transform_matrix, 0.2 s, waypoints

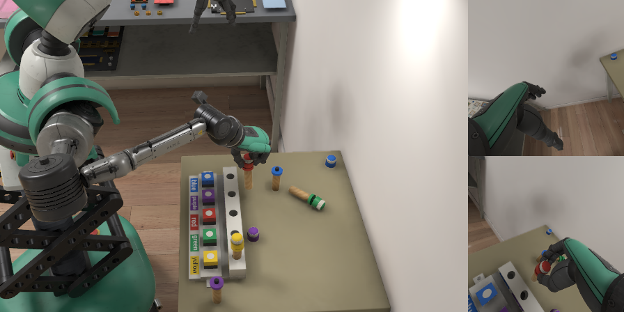R 444 -381 128, 3 13 -99, 100 6 4, 20, tips 15 28 125, 23 64 125, 5 61 126, -10 43 56, -22 42 51. L 512 -16 288, 0 0 -100, -100 0 0, 96, tips 15 12 123, 21 -106 124, 4 -106 125, -13 -107 122, -28 -104 102. Base. Camera 27 -1178 960, 32 67 -67, 91 -42 1
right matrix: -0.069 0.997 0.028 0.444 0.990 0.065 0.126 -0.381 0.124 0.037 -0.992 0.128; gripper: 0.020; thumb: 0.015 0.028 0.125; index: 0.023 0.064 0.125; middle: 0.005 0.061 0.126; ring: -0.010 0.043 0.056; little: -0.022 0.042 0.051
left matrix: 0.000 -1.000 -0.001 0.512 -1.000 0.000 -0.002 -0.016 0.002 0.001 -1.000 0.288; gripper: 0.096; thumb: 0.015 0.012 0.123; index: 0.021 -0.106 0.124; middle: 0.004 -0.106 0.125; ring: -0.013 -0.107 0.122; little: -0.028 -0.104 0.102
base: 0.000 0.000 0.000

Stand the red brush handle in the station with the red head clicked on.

right matrix: -0.455 0.890 -0.016 0.384 0.881 0.452 0.141 -0.437 0.133 0.051 -0.990 0.130; gripper: 0.004; thumb: 0.016 0.051 0.117; index: 0.022 0.053 0.122; middle: 0.006 0.048 0.120; little: -0.021 0.041 0.052
left matrix: 0.000 -1.000 -0.001 0.513 -1.000 0.000 0.000 -0.016 0.000 0.001 -1.000 0.287
base: 0.000 0.000 -0.001
